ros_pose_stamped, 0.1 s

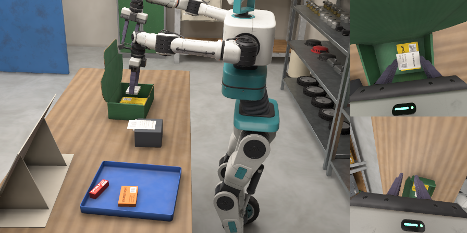R 647 -201 264, 24 11 -97, -97 -5 -24, 40. L 570 -11 94, 14 1 -99, 5 -100 0, 78. Base. Camera 58 1769 868, 15 -88 -45, -98 -18 2
right_pose: {position: {x: 0.6471, y: -0.2007, z: 0.2639}, orientation: {x: -0.723, y: 0.678, z: -0.048, w: 0.123}}
right_gripper: {position: 0.0404}
left_pose: {position: {x: 0.5704, y: -0.0108, z: 0.0941}, orientation: {x: -0.997, y: -0.027, z: -0.070, w: 0.002}}
left_gripper: {position: 0.0778}
base: {forward: 0.0000, left: 0.0000, turn_left: 0.000}

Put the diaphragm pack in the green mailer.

left_pose: {position: {x: 0.5720, y: -0.0114, z: 0.0633}, orientation: {x: -0.997, y: -0.027, z: -0.071, w: 0.001}}
left_gripper: {position: 0.0720}
base: {forward: 0.0000, left: -0.0001, turn_left: 0.000}
